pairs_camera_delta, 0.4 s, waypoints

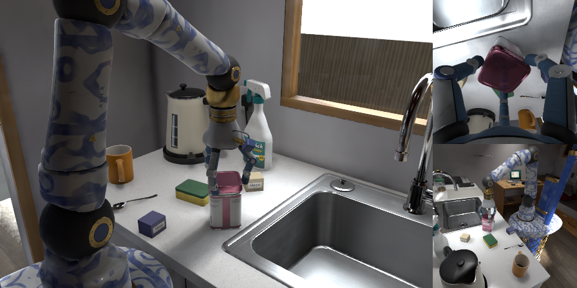R 16 83 896, 1 93 37, -100 4 -7, 82, tips 0 -49 147, 43 22 147, -45 23 146. Camera 1438, -2 -93 -38

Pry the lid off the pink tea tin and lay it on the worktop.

position x=+0 y=-21 z=-9 grip=-16 thumb thumb_x=+0 thumb_y=+15 thumb_z=-3 index index_x=-29 index_y=-12 index_z=-7 middle middle_x=+28 middle_y=-12 middle_z=-7
